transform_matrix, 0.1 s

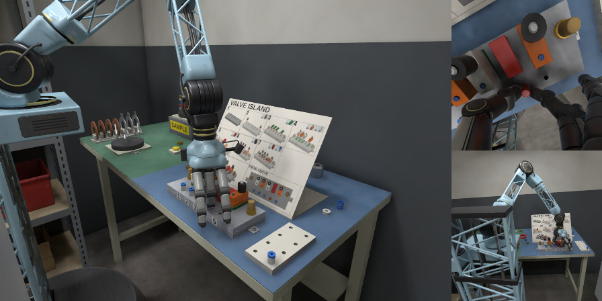R 406 -435 55, 0 -6 -100, -38 -92 5, 11, tips 0 -20 175, 30 96 175, 0 14 177, -30 97 175. Base. Camera 64 -1007 443, 54 77 -35, 82 -57 0
matrix: 0.923 -0.384 -0.002 0.406 -0.383 -0.922 -0.055 -0.435 0.019 0.052 -0.998 0.055; gripper: 0.011; thumb: 0.000 -0.020 0.175; index: 0.030 0.096 0.175; middle: 0.000 0.014 0.177; ring: -0.030 0.097 0.175
base: 0.000 0.000 0.000

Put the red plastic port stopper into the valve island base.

matrix: 0.924 -0.384 -0.003 0.406 -0.383 -0.922 -0.056 -0.435 0.019 0.052 -0.998 0.054; gripper: 0.000; thumb: 0.000 -0.019 0.174; index: 0.030 0.097 0.175; middle: 0.000 0.011 0.176
